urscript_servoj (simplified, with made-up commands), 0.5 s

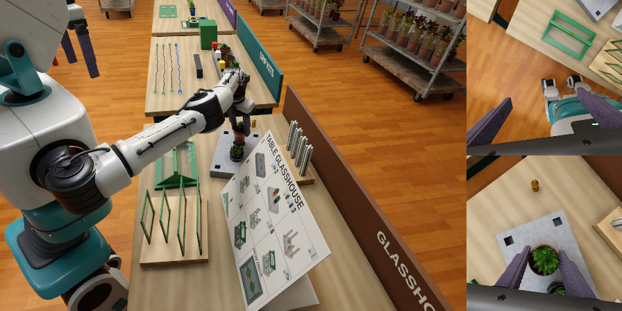R joints 97 6 -113 42 104 -67 29, 684 -105 99, 25 2 -97, 9 -100 0, 54. L joints 155 42 -101 111 -33 103 -108, 259 161 410, 0 0 -100, 0 -100 0, 128. Torso joints 391. Base. Camera -31 -697 768, 57 50 -66, 68 -73 3
right: servoj([1.6847, 0.1040, -1.9754, 0.7257, 1.8199, -1.1768, 0.5068])
right: rq_move(147)
left: servoj([2.7004, 0.7245, -1.7661, 1.9425, -0.5807, 1.7949, -1.8891])
left: rq_move(0)
set_torso([0.391])
set_base([0.000, 0.000, 0.0000])

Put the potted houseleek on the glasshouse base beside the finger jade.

right: servoj([1.6320, 0.0991, -1.9772, 0.7182, 1.7897, -1.1346, 0.5186])
right: rq_move(153)
